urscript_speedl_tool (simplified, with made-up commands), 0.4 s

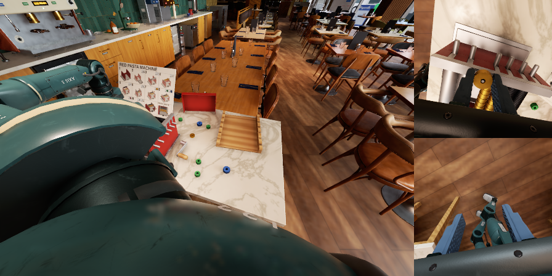R 451 312 -248, -2 100 -2, -23 -3 -97, 59. L -400 389 505, 1 100 0, 25 -1 97, 27. Base. Head 48 46. Camera 566, 0 72 69, 100 0 0

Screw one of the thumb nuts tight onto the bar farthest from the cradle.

right: speedl(in_tool([0.000, 0.000, 0.000, 0.00, 0.00, 0.00]), a=5)
right: rq_move(119)
left: speedl(in_tool([0.001, 0.001, 0.000, 0.00, -0.01, 2.13]), a=5)
left: rq_move(207)
set_base([0.000, 0.000, 0.000])
set_head([0.00, 0.00])
